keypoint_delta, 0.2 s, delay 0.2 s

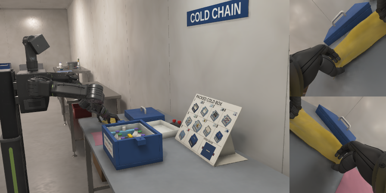R -237 544 1853, 16 98 12, 80 -20 57, 24, tips 12 22 104, 18 58 105, 3 59 105, -10 55 102, -23 59 92. L -337 544 2000, 16 98 11, -80 20 -57, 25, tips 13 -21 104, 17 -59 105, 3 -59 105, -11 -58 102, -23 -58 92. Base. Camera 563, -1 18 98, 100 4 0

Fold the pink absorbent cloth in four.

R492498493479502487495505498t500495500i500505500m500504501r500508500l500506500 L492497494478501485494505496t500505500i500496500m500496500r500494500l500493500 B500500500
